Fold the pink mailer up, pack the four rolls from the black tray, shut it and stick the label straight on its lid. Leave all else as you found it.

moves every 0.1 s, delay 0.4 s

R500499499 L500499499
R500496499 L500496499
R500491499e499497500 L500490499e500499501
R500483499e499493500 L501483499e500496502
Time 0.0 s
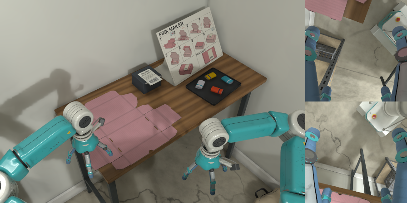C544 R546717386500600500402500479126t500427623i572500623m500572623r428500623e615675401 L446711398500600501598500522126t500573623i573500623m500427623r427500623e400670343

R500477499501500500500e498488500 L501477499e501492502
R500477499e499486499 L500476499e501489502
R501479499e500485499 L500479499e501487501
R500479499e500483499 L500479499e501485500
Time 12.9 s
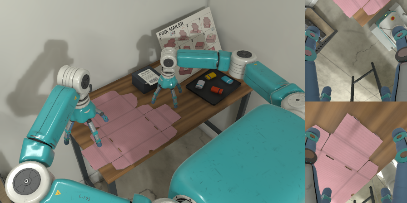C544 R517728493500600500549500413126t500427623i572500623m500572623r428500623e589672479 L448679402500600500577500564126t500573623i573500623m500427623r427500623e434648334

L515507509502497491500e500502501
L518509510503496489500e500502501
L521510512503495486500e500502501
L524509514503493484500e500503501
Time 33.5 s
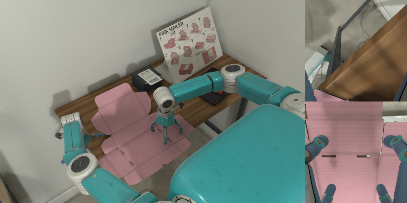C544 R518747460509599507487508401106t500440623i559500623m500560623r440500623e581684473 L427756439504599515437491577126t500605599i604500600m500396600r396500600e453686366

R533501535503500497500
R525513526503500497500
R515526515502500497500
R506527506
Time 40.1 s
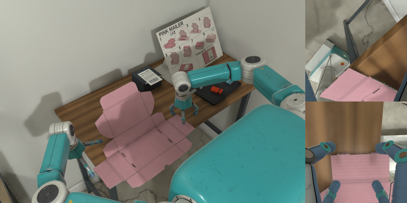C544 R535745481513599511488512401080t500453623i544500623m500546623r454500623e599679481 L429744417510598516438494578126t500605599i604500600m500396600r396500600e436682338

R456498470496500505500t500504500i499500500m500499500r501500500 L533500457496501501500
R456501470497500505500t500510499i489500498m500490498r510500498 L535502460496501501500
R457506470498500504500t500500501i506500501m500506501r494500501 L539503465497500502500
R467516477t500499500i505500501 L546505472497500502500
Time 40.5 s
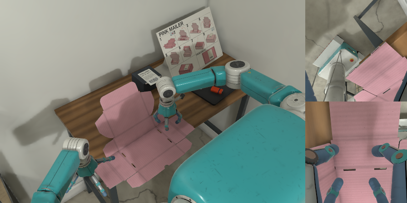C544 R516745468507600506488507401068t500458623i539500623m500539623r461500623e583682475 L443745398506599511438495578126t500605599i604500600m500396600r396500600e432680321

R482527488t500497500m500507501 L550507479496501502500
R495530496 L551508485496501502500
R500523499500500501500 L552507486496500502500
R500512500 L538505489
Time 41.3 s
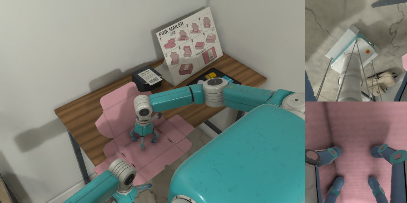C544 R492756452500600500487500401061t500462623i537500623m500537623r463500623e562689458 L480750373500600501439500579126t500605599i604500600m500396600r396500600e434688317

Rm500501501
L499499500
Rr497500501
Rm500502501
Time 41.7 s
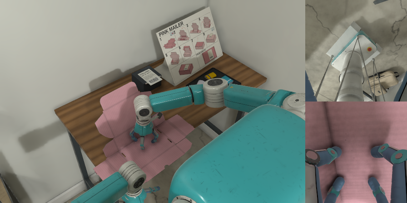C544 R491756452500600500487500401061t500462623i538500622m500537623r463500623e562689457 L485751372500600500439500579126t500605599i604500600m500396600r396500600e435690320

Rt500499501i501500502 L499500500
hold
Rr496500501
L500503500
L504517499
L509531498
Rm500503501r496500501 L511538497
Rt500499500 L512537499
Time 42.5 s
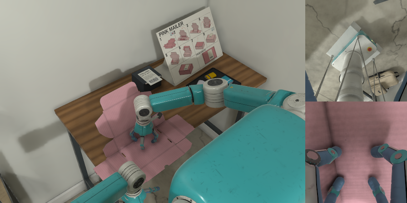C544 R491756452500600501487501401061t500463623i537500623m500537623r463500623e562689457 L484751371500600500439500579126t500605599i604500600m500396600r396500600e435690319

L517532505
Rr495500501 L522524511
L527512518
L530502524
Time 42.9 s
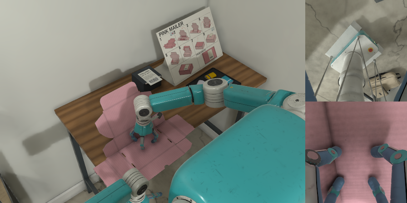C544 R491756452501600501488501401061t500463623i537500623m500537623r463500623e562689457 L487762371500600500439500579126t500605599i604500600m500396600r396500600e438698319

Ri502500502m500504501 L531498527
L531497526
L531497526
Rr494500501 L531498526500501500500
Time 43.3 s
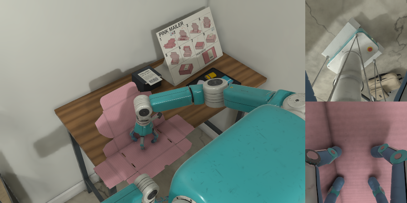C544 R491756452501600500488501401061t500462623i537500623m500537623r463500623e562689457 L497773375500600500439500579126t500605599i604500600m500396600r396500600e444708326

Rt500499500 L531498527
L529496525500499500500
Rm500504501 L520488518500497500500
L510480510500496500500
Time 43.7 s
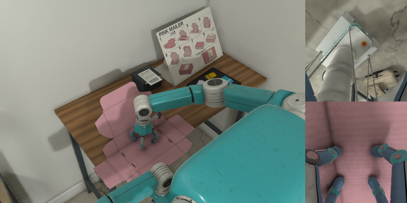C544 R491756452501600500487500401062t500462623i538500623m500537623r463500623e562689457 L510773386500600500439500579126t500605599i604500600m500396600r396500600e454713342

L505478504
L502479501501499500500
Rt500501500 L499479501
Rm500505501 L497479503t500503496
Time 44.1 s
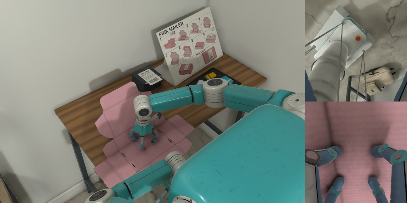C544 R491756452501600500487500401062t500462623i538500623m500537623r463500623e562689457 L522770396500600499438500578126t500605599i604500600m500396600r396500600e463715354

Rr494500501 L495479506
L493480509t500505493
L491483511
Ri503500501 L489485513t500507491e494486507
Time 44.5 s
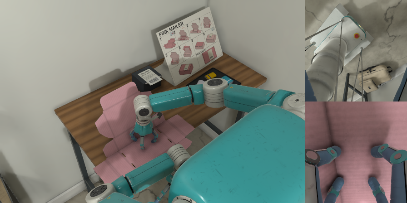C544 R491756452501600500487500401062t500462623i538500623m500537623r462500623e562689457 L523762397500600499436501577126t500602603i604500600m500396600r396500600e463713357

R502509499 L488487514t500508489e491481509
L487490516t500509488e492483507
L486494517501500501500t500510486
L486498518t500510486
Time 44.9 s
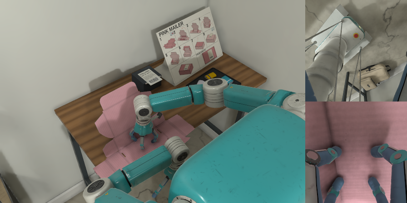C544 R491756452501600500487500401062t500462623i538500623m500538623r462500623e562689457 L521754400501600499436501577126t500600604i604500600m500396600r396500600e462709359

Rr495500501 L486502517t500510486
L487505515
Rr496500501 L489507512
L491507509
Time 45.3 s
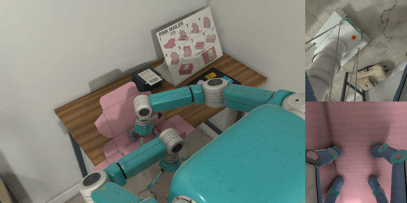C544 R491756452500600500487500401062t500462623i538500623m500538623r462500623e562689457 L516751405501600499436501577126t500602603i604500600m500396600r396500600e459703362

Ri503500502
L497502502
Rt500499500
hold
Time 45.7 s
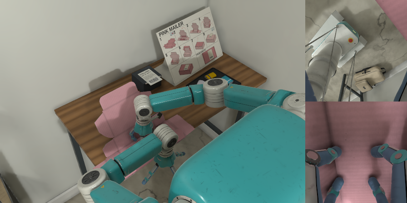C544 R491756452500600500487500401062t500462623i538500623m500538623r462500623e562689457 L511752411500600500436500577126t500605599i604500600m500396600r396500600e458701363

Rm500505500r497500501 L500500499t500507490
Rt500501500 L505496492
L511492485
L516494480
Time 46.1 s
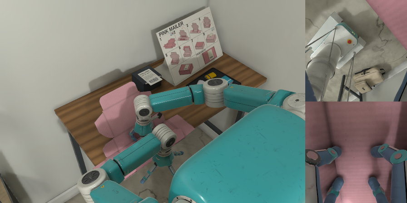C544 R491756452500600500487500401062t500462623i537500623m500538623r461500623e562689457 L510753413500600500436499577126t500605599i604500600m500396600r396500600e458701363

Ri504500502m500501501 L518499478
L517506479
Rm500499501r498500501 L511509479
L492506475t500503495
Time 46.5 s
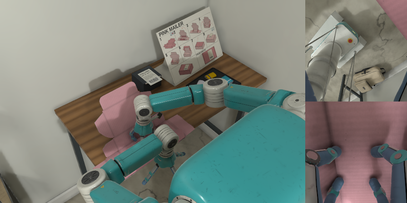C544 R491756452500600500487501401065t500462623i537500623m500541623r461500623e562689457 L513751410500600501436499577126t500605599i604500600m500396600r396500600e458701362

Rt500499500m500498500 L473501471t500501499
L463499468t500500499
Rm500497500 L463499468t500500499
Rm500496500 L463499468t500500499e473492454
